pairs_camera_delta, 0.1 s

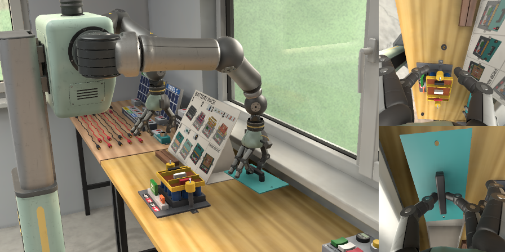R 230 149 1685, 3 95 30, -89 16 -43, 10, tips 0 -15 144, 23 89 139, 0 13 146, -23 86 142. L -113 17 1843, 4 95 30, 92 -15 35, 49, tips 0 34 145, 23 -100 131, 0 -32 147, -23 -102 129. Base. Camera 754, -4 -95 -29

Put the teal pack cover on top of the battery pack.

R: position x=-8 y=-47 z=-15 rotation rx=-0.1 ry=-0.1 rz=+0.2 grip=-10 thumb thumb_x=+0 thumb_y=+14 thumb_z=-6 index index_x=+0 index_y=-6 index_z=+4 middle middle_x=+0 middle_y=-23 middle_z=-12 ring ring_x=+0 ring_y=+2 ring_z=-1 | L: position x=+4 y=+3 z=-8 rotation rx=-0.2 ry=+0.0 rz=-0.1 grip=+1 thumb thumb_x=+0 thumb_y=+0 thumb_z=+0 index index_x=+0 index_y=-3 index_z=-3 middle middle_x=+0 middle_y=+0 middle_z=+0 ring ring_x=+0 ring_y=+0 ring_z=+0 | base forward=+0 left=+0 turn_left=+0.0
